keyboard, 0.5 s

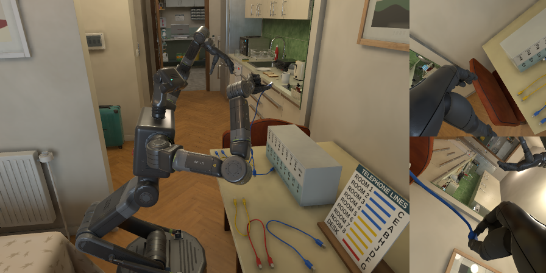R 267 292 1198, 93 5 36, -36 -1 93, 0, tips 17 37 124, 16 57 125, 7 45 63, -10 43 56, -22 41 51. L 87 291 1541, 0 100 0, -99 0 -11, 96, tips 15 12 123, 21 -106 124, 4 -106 125, -13 -107 122, -28 -104 102. Base. Camera 1557, -1 40 92, 100 2 0

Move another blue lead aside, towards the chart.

R> d1 r6 s2 thumb -1 0 0
